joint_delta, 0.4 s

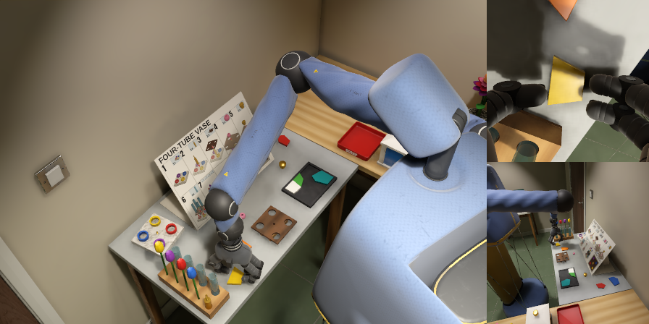R joints 86 -9 -115 107 -68 -11 -18, 445 233 28, 0 -1 -100, -74 -68 1, 41, tips 0 -33 159, 15 31 160, -15 31 160. Torso joints 783. Base. Camera -281 578 1460, 58 -32 -75, -53 -84 -5

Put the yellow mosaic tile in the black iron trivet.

R488498489489507490491501t500501500i500501500m500499499 B500500500
